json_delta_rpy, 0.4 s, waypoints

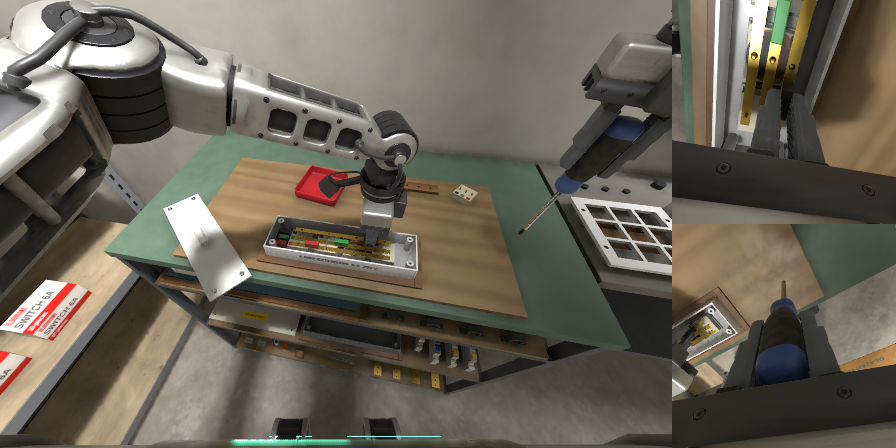R 370 -315 266, 0 0 -100, -47 -88 0, 29. L 410 -71 61, 0 0 -100, 98 -18 0, 8. Base. Head 0 50. Camera 117 0 450, 64 0 -77, 0 -100 0

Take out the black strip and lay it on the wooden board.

{"right": {"position": {"x": -0.1, "y": 0.1, "z": 0.1}, "grip": 0.00}, "left": {"position": {"x": 53.0, "y": -13.7, "z": 8.5}, "rotation": {"roll": 0.0, "pitch": 0.0, "yaw": -0.1}, "grip": 0.00}, "base": {"forward": -0.2, "left": 0.0, "turn_left": 0.0}, "head": {"pan": 0.0, "tilt": -0.1}}
